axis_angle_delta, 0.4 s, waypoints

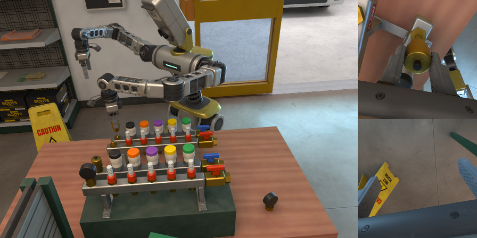R 321 -440 1098, 0 0 -100, 65 76 0, 110. L 472 -28 1007, 0 1 -100, -53 -85 -1, 33. Base. Camera 1109 989 1759, -61 -58 -54, -67 74 -5

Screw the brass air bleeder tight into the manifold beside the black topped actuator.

right position: 0.0 0.0 0.0
left position: 0.1 -0.2 -2.2; rotation: -0.02 0.00 1.00 23.2; gripper: 0.0
base: 0.0 0.0 0.0
